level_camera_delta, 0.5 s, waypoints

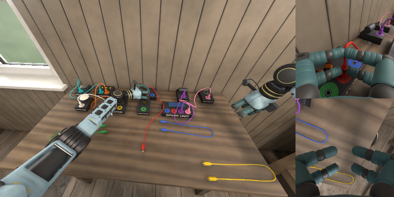R 412 380 321, -5 98 17, 97 0 26, 22, tips 19 -19 109, 19 19 109, -19 19 109, -19 -19 109. L 6 460 591, 81 17 56, 57 0 -82, 0, tips 19 5 107, 19 -6 108, -19 -11 106, -19 10 106. Base. Camera 527, 0 67 74, 100 0 0

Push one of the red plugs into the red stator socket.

R500500502500500500501t500500500i500500500m500500500r500500500 L498515498500500500500t500486485i500521475m500520481r500480480 B500500500
